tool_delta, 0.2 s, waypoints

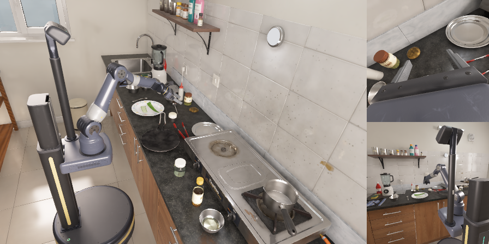R 31 782 1581, 83 55 10, 14 -2 -99, 92. Base. Camera 931, 4 53 85, 100 -8 0

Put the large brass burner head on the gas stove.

R512466543510494493500 B500500500
